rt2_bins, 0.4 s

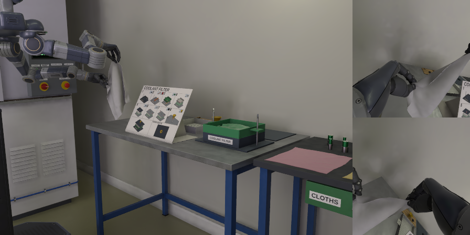R 617 -95 1275, 46 -18 -87, 88 23 42, 0, tips 13 43 124, 22 47 125, 3 49 127, -13 47 122, -27 49 109. L 617 19 1131, 31 -80 -51, -95 -26 -17, 0, tips 13 -39 124, 21 -51 126, 9 -55 127, -13 -47 122, -28 -49 109. Base. Camera -513 -1880 1270, 67 72 -17, 73 -68 -1

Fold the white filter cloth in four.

0 137 138 136 114 123 121 255 128 128 128 128 128 128 128 128 128 128 128 128 128 128 128 137 117 122 89 138 134 255 128 128 128 128 128 128 128 128 128 128 128 128 128 128 128 128 128 128
